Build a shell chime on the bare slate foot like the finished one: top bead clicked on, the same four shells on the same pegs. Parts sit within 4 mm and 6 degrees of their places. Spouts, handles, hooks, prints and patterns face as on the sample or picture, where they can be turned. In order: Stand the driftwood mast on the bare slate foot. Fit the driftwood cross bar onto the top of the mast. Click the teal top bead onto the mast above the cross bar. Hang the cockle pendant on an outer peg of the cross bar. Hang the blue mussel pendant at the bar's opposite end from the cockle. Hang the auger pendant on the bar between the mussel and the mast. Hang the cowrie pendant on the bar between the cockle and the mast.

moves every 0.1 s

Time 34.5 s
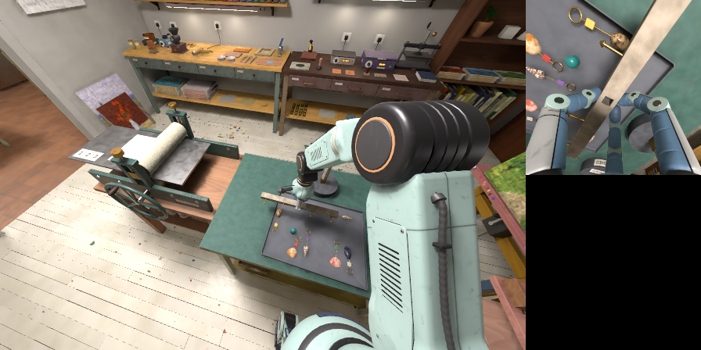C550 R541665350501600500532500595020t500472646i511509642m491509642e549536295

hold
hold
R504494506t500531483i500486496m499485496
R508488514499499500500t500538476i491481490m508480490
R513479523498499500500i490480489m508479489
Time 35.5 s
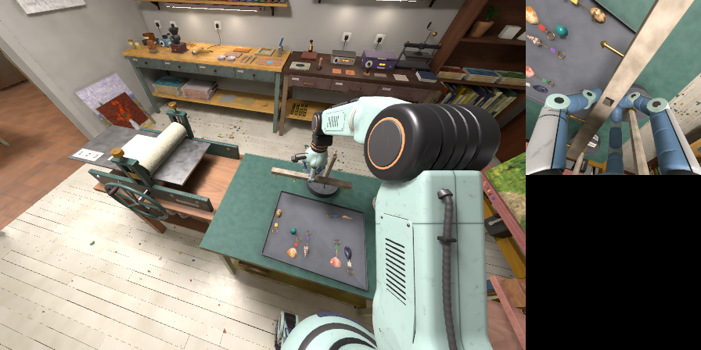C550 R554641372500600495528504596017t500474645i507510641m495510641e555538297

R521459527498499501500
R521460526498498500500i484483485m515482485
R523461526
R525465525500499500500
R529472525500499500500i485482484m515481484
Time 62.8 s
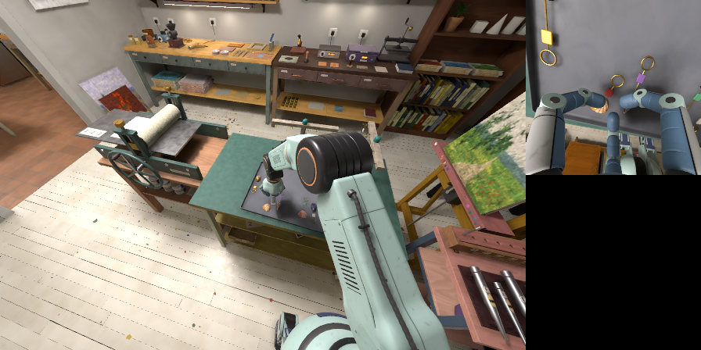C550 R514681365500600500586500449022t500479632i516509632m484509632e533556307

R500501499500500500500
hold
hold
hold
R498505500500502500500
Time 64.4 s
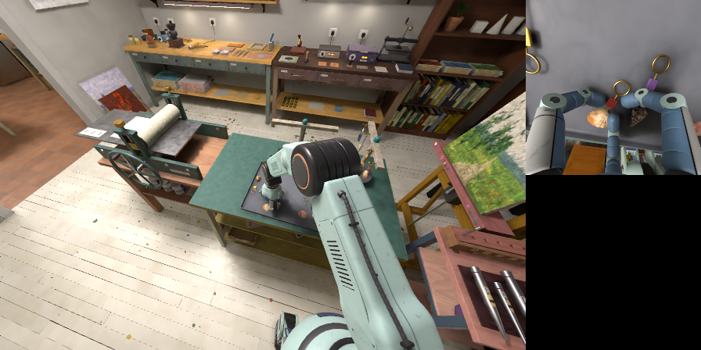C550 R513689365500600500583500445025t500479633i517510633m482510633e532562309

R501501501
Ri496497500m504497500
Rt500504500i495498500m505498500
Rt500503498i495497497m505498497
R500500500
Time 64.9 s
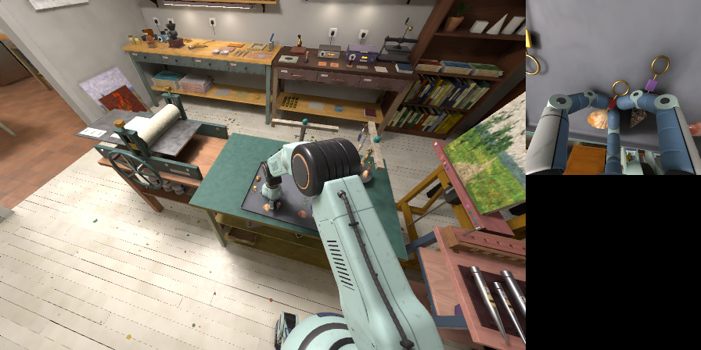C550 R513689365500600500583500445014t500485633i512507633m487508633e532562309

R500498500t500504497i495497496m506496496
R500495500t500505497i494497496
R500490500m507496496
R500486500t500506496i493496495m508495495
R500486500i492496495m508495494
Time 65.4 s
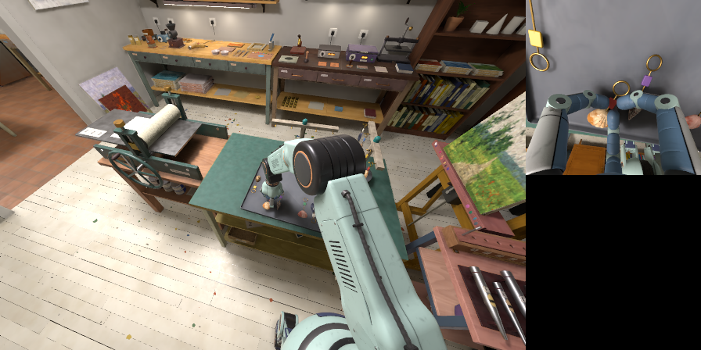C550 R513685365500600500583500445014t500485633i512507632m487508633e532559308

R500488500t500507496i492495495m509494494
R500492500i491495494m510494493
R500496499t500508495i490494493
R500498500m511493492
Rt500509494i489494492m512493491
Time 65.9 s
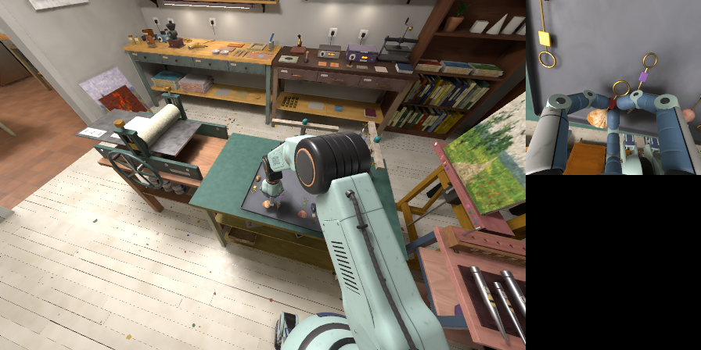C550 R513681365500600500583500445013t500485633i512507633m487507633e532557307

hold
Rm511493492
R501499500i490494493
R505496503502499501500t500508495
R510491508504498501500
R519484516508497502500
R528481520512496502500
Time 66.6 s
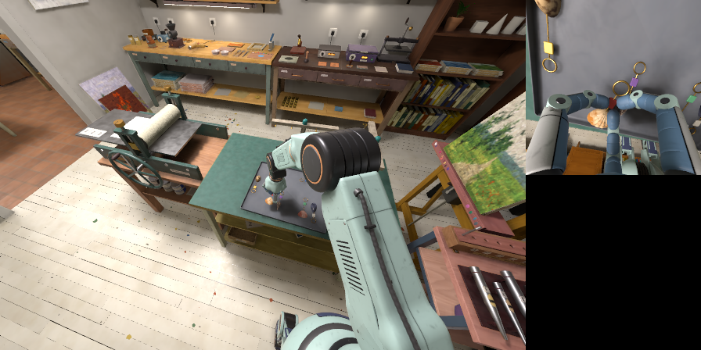C550 R517677369498600507585505447013t500485633i512507633m487507633e536553306

R532479522515495502500
R532480521516495501500
R531482519516495500500
R529484517516495500500
R528485517516496499500
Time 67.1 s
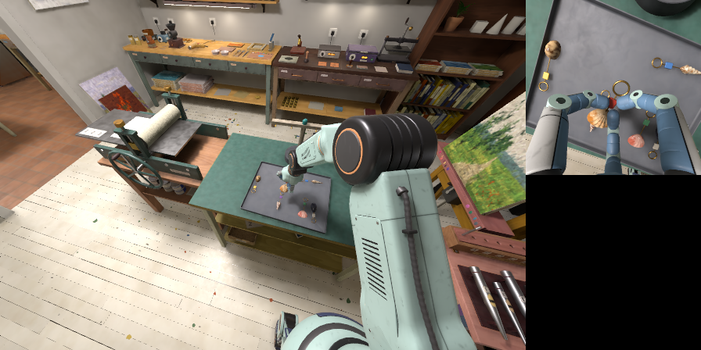C550 R534667381495594535589520459013t500485633i512507633m487507633e547544301

R527486516516497498500
R526487515516497498500
R526487515517497497500
R527488515518498495500
R528489516518499493500
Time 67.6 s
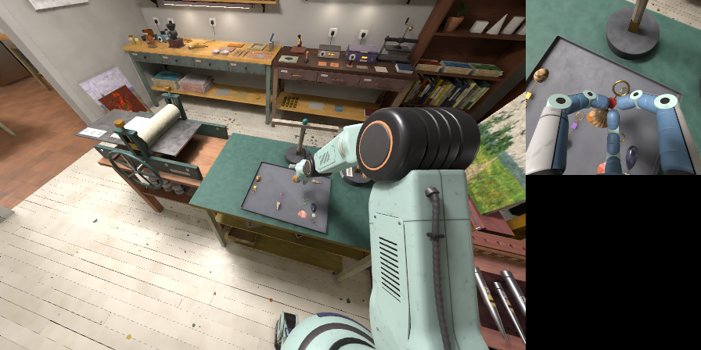C550 R547660389496580559592526471013t500485633i512507633m487507633e554540299

R528489517518500493500
R527490517518500493500t500510493i489494492m512493490
R525490517517501492500i487493491m514492489
R525490517517502491500t500511493
R525491518517502491500t500511492i487493490
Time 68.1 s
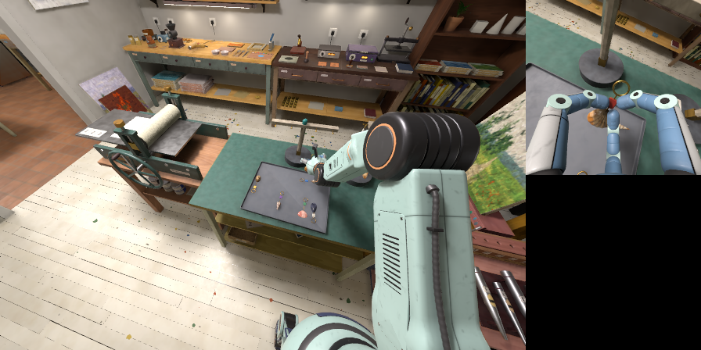C550 R564652400508554584596520479013t500485633i512507633m487507633e559544302

R524491519517502491500
R524490520517502491500
R523490521517503490500
R523490521517503490500
R522489521516502491500
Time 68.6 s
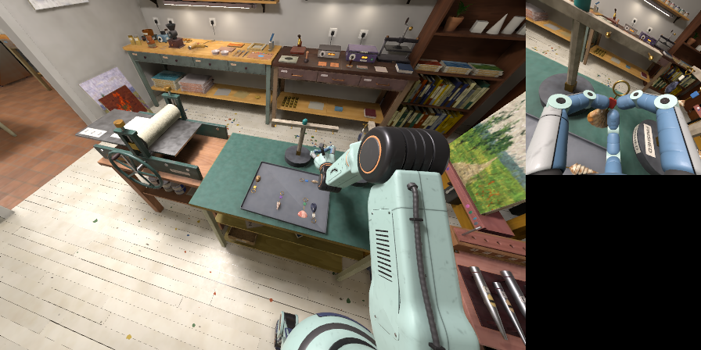C550 R578646411519523595597508479013t500485633i512507633m487507633e563556309

R521489521515502491500
R519489519514501492500
R514492515511501494500
R509495510507501496500
R504497505t500509494i489494493m512492491
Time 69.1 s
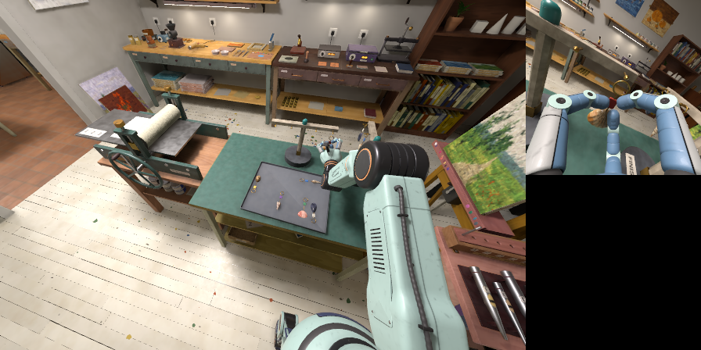C550 R587641421522499597597500478013t500485633i512507633m487507633e567567313

R501499502501500500500t500507495i491495494m510494492
hold
hold
hold
R503497502
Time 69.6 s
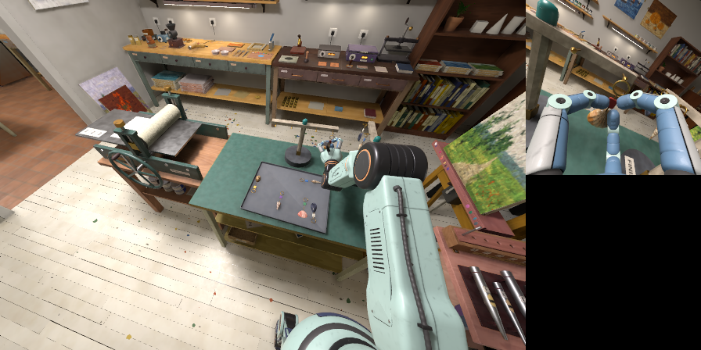C550 R587640421522499597597501478013t500485633i512507633m487507633e567568314

R505495504501499501500
R505496507
R504498510
R503499511
R502499510
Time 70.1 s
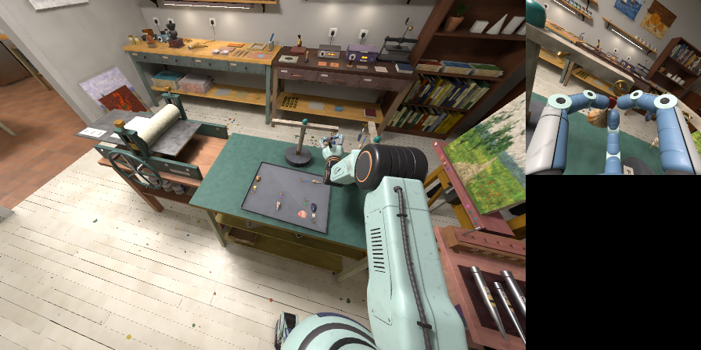C550 R590639426522498598598502478013t500485633i512507633m487507633e569569314

R502500509
R502501509
R502502507
R501504504
R500503502
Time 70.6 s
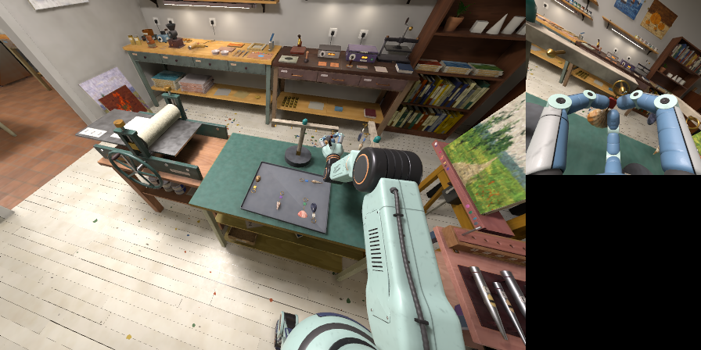C550 R590640430522498598598502478013t500485633i512507633m487507633e569573315

hold
R500501500
hold
hold
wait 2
R501501500t500504497i495498497m505497496
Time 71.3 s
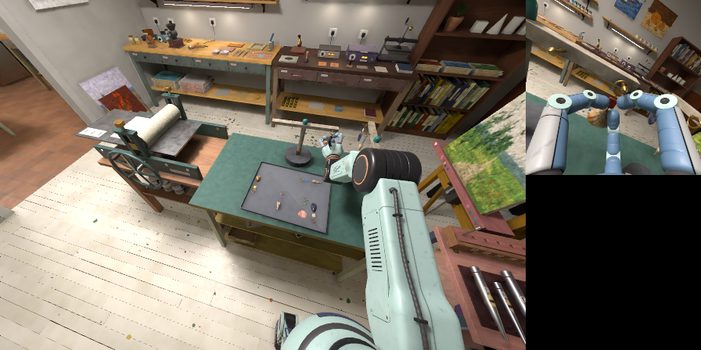C550 R590640430522498598598502478013t500485633i512507633m487507633e569573315

R502502499t500501500i499500500m501500500
R503503498t500498500i502501500m498501500
R503504496t500495500i504502500m496502500
R501503492t500489500i510505500m491505500
R499501488t500488500i511506500m490506500
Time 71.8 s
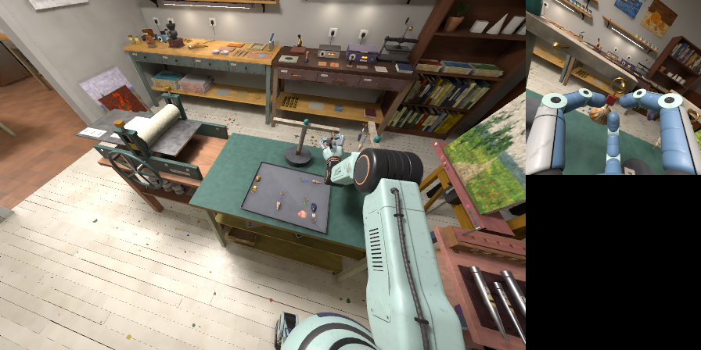C550 R591642427522498598598502478027t500477633i518510633m482511633e570573315

R497500487
R497501488
R498500493
hold
Rt500501500
hold
R500500499t500507500i495497500m505497500
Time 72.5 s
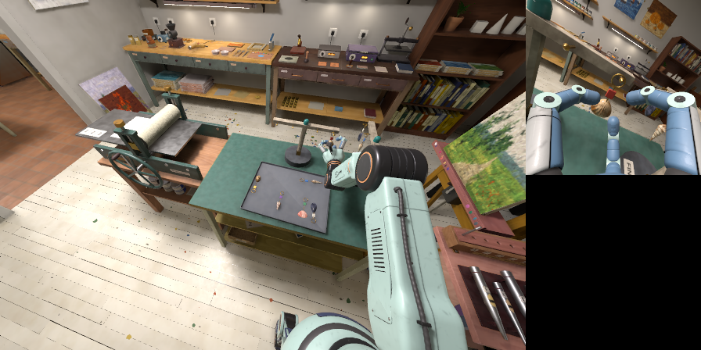C550 R590642423522498598598502478040t500472633i524514633m476514633e570571314

R499501495498499497500
R497502490496498494500
R495504485493496491500t500499499i499500499m501499499
R494504484492495488500t500502498i494497497m506497497
R493504484491494486500t500502500i498499500m502499500
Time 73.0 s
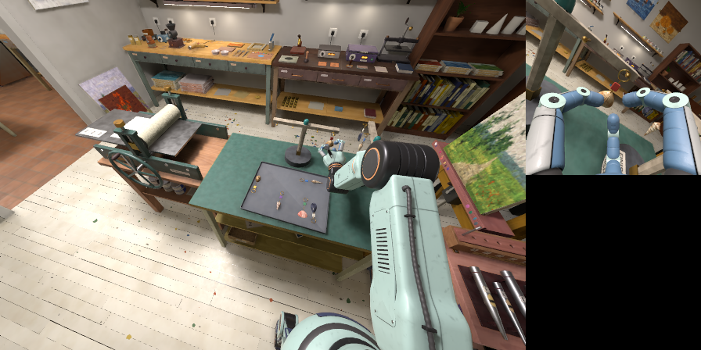C550 R588643417517504599598487484028t500477632i519511632m481511632e571565312

R492505485491494487500t500503498i495497497m505497497
R493504488492495489500t500499500i501500501m499500501
R495502491494496491500t500500501
R497502495497497495500i502501502m498501502
hold
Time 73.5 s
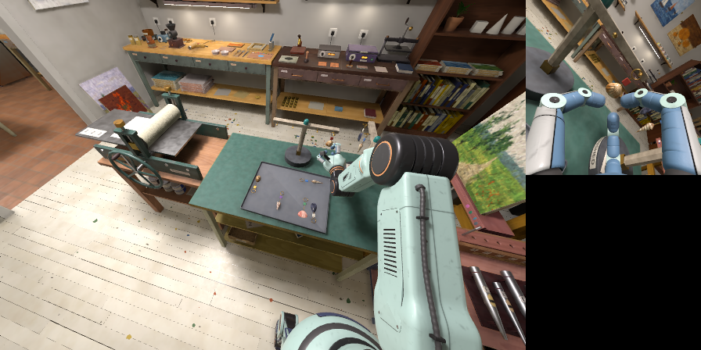C550 R585645411510514599594468495024t500479633i517510632m483510632e571559309

hold
hold
R498501496498499497500
R495502492495497493500
R492503488493494489500
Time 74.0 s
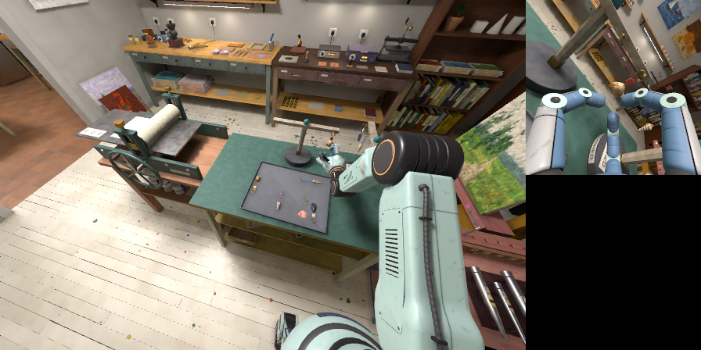C550 R583646409508518598592461500025t500479633i518510632m482510632e571558309

R491504485492493486500
R491504484491493485500
R490505484491492485500
R490505484491491485500
R491505484491492485500
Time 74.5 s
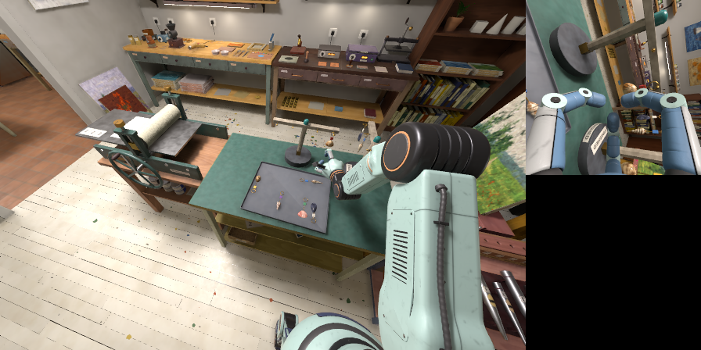C550 R578649400500533594576438521025t500479633i518510632m482510632e571550305

R491505484491492485500
R490505484492491486500
R491505485492491486500
R492504485492491485500
R493505485491491485500
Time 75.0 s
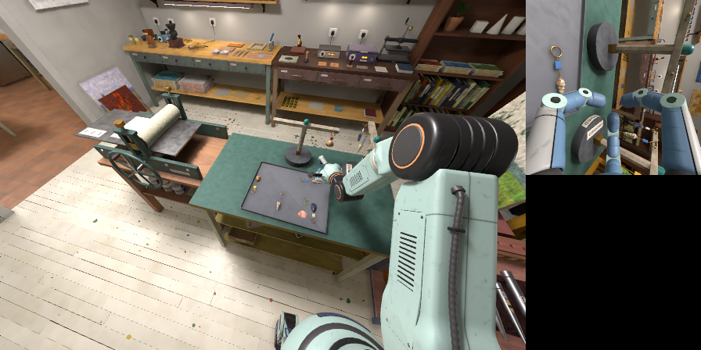C550 R573652391497548588550425543025t500479633i518510632m482510632e569544300

R493505485491491486500
R493505485492490486500
R494505486492490486500
R494506486492490486500
R494506486492490486500
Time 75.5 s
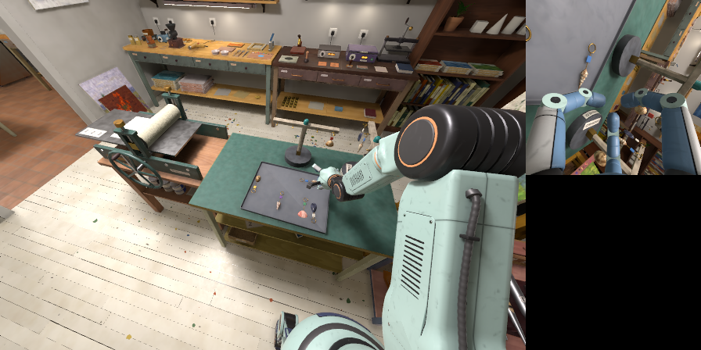C550 R569656382496562579520423561025t500479633i518510632m482510632e567539297

R495506486491489486500
R495505486491489487500
R496505486492489488500
R496506486492489487500
R496506487491488487500
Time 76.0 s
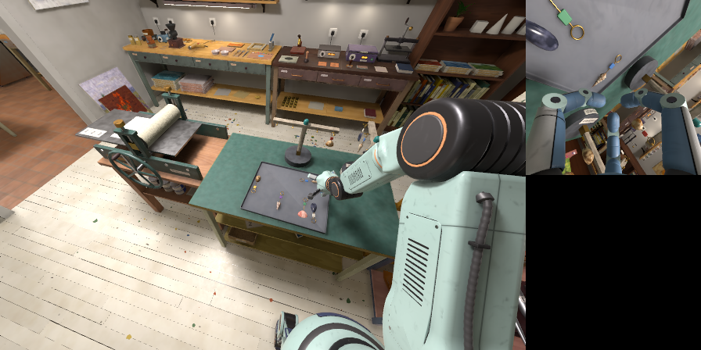C550 R566659374498574567487433573025t500479633i518510632m482510632e564535294

R496506487491488488500
R497506487491488489500
R497507487491488489500
R497507488491487489500
R497507488490487490500
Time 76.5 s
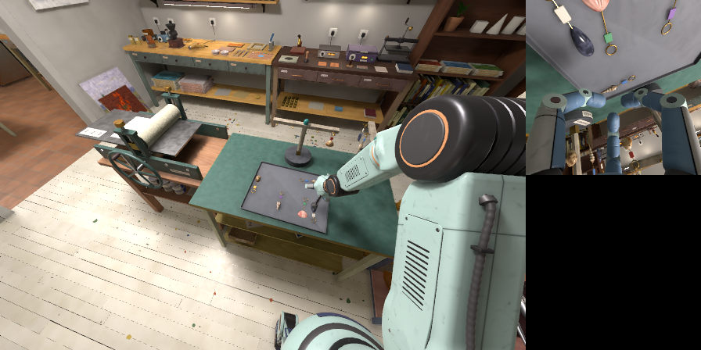C550 R565663367500585553456452576025t500479633i518510632m482510632e562533293

R497506488490487491500
R497507488490486491500
R497507488490486491500
R497508488490486492500
R497508489490486494500
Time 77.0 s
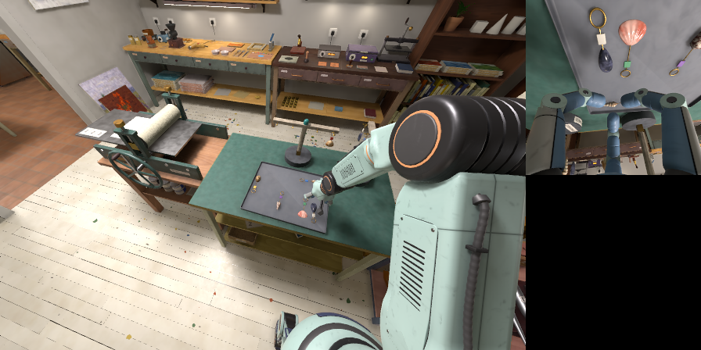C550 R563667360502593537431475568025t500479633i518510632m482510632e560533293

R497508489490486495500
R496509489490485496500
R496509489490485496500
R497510489490485496500
R498510490490485497500
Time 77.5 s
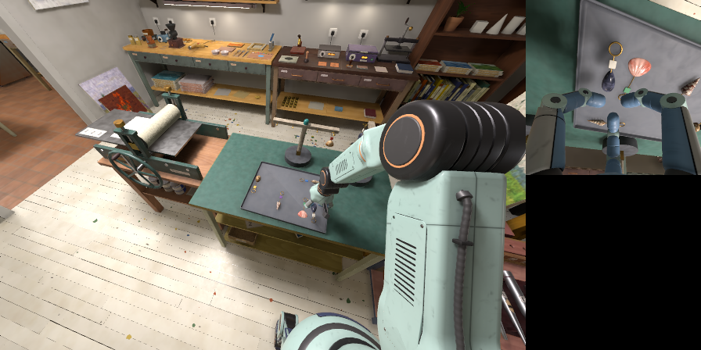C550 R561672353502598519413492548025t500479633i518510632m482510632e559536296

R498511490490485498500
R498512489490486499500
R499512490491486500500
R500513491492487500500
R500510494494491500500
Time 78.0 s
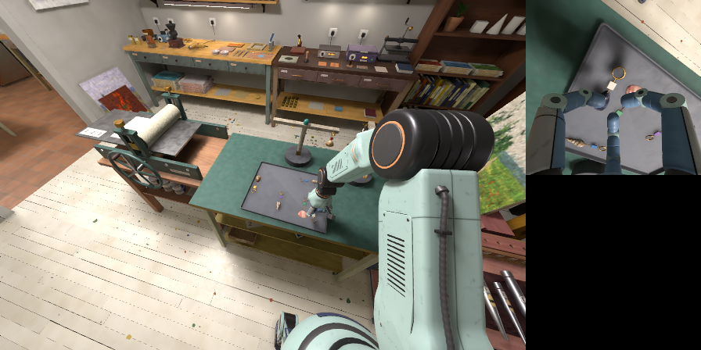C550 R561679347500600503403500525025t500479633i518510632m482510632e559542300

R500508496496495500500
R501504499498497500500
R501502499
hold
hold
hold
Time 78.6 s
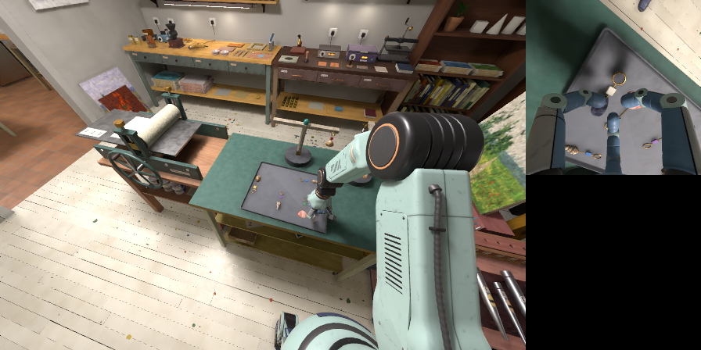C550 R561681347500600500402500521025t500479633i518510632m482510632e560544302

R500505499500499500500
R501511498500498500500
R501516498
R500517500
R500514500
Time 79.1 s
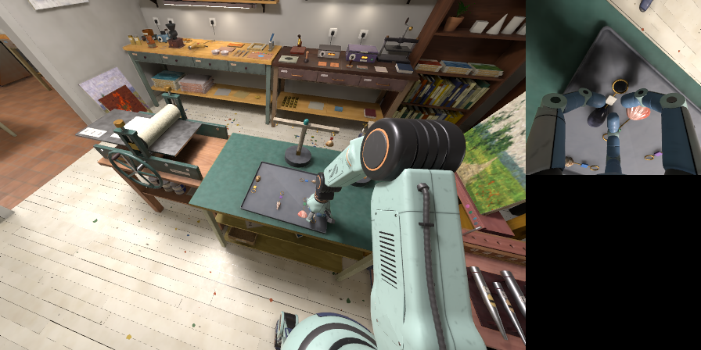C550 R561688346500600500402500519025t500479633i518510632m482510632e560548304

R500509500
R500505500
hold
hold
hold
Ri501501501
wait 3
Rt500506500i496498501m504498500
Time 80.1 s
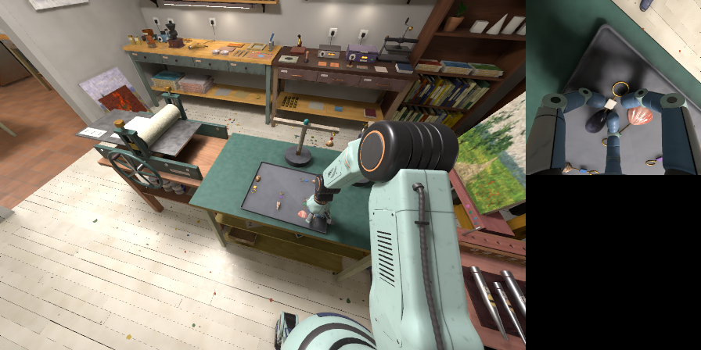C550 R561690346500600500402500519024t500480633i517510632m482510632e560550306

hold
Rm504498500
Rt500499499i496497500m504498500
Rt500503497i496497497m504498497
Rm504498497
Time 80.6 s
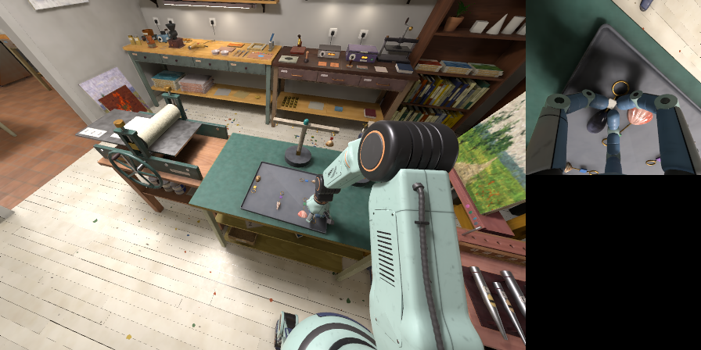C550 R561690346500600500402500519014t500484632i512507632m487507632e560550306

Rt500504498i497498497m504498497
Rt500504498i496497497m505497497
Rt500505498i495497497
Ri494497496m506496496
R500499500t500506497i494496496m507496496
